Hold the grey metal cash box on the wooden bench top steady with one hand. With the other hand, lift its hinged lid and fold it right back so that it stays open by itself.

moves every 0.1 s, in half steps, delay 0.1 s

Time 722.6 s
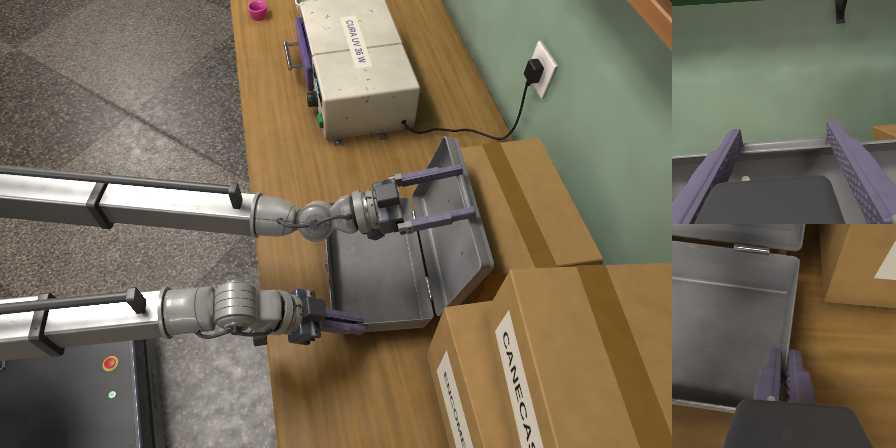C556 R508710338577562513516501401005e435670327 L551659375597480510511500401075e464670371

R494496494496500500525 L492498504500498500510
L490498504
R492496494498500498500
R492494494 L492498506
R492494498 L494494502
R492492500498500496500 L494492502500498498500
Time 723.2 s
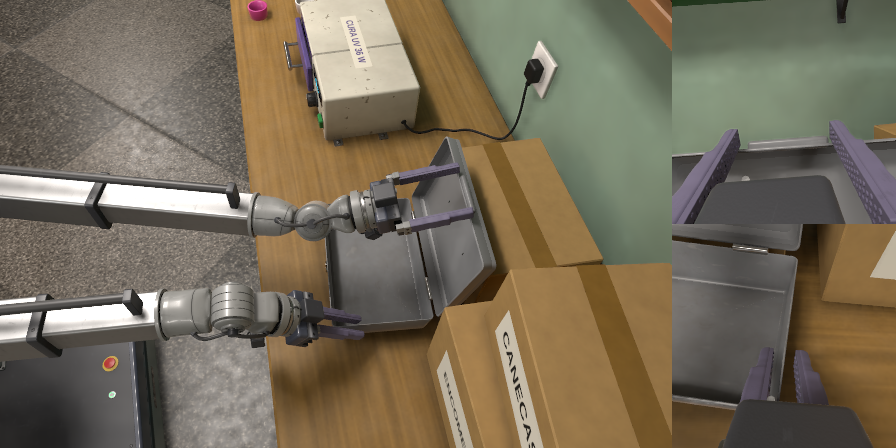C556 R507709337577562513516501401027e434670326 L549658375597480511511500401080e463670371

R480482500500500490500 L482488500500500496500
R466468499502500484540 L466484499502500494500
R446458495503500478540 L438484493502500494500
R432454492503500478540 L418488490500500496500
R424458490504500480532 L402492488
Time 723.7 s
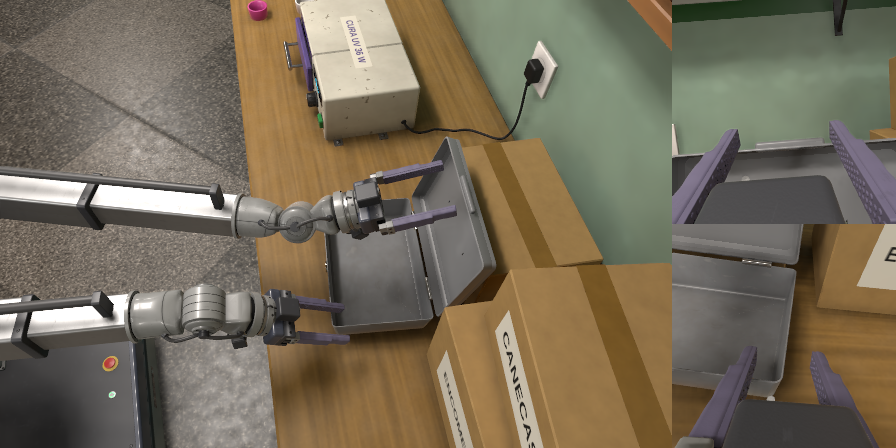C556 R497702336585550514516500401056e419670325 L538656374597476511512500401080e452670370

R422464492502500484500 L396496488
R428474494502500488500 L402496488
R436480495502500492500 L416498490
R454486495502500494500 L438498493
R470492497 L456498497
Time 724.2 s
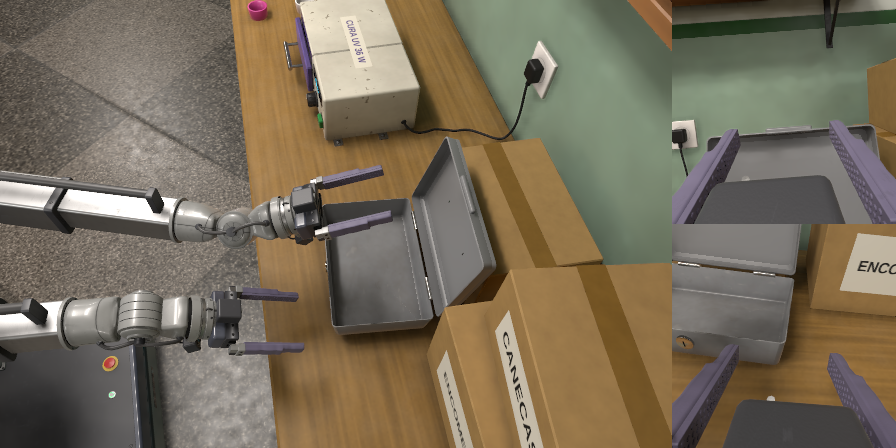C556 R480696334590541515516500401079e398670322 L515656371596476511511500401080e430670368

R486496498500500498500 L478498499
hold
hold
hold
hold
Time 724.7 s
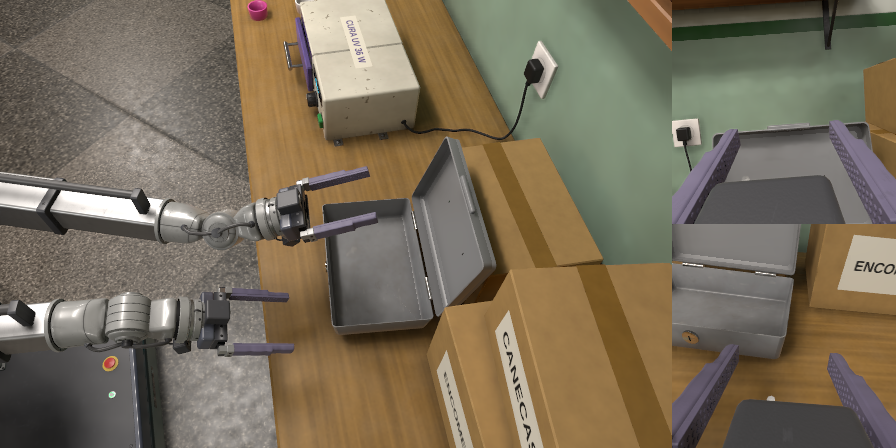C556 R478696334590540515516500401079e397670322 L512656371596476511512500401080e427670368

hold
R498498502
hold
hold
hold
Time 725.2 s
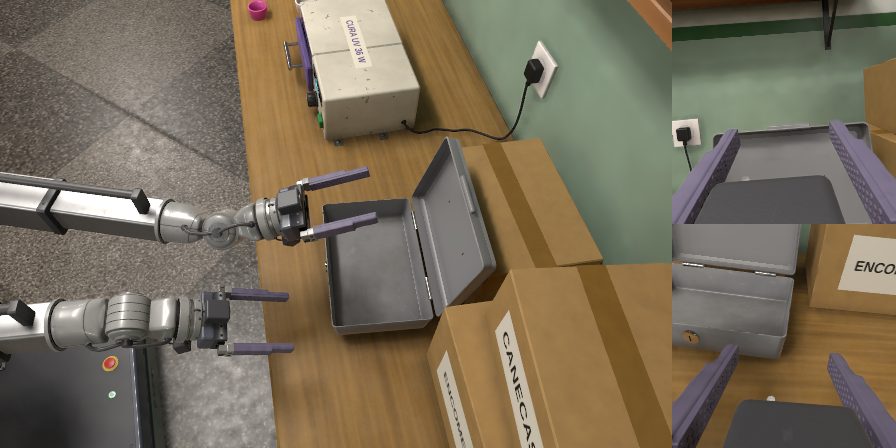C556 R478696334590540515516500401079e397670322 L512656371596476511512500401080e427670368

hold
hold
hold
hold
hold
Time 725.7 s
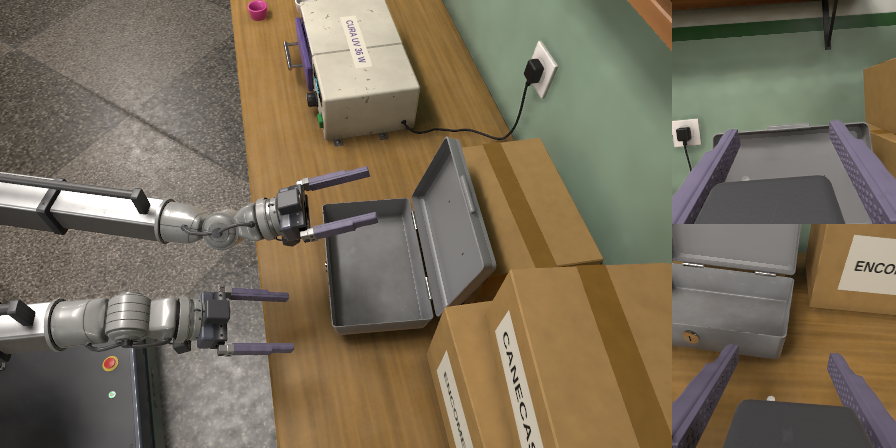C556 R478696334590540515516500401079e397670322 L512656371596476511512500401080e427670368

done
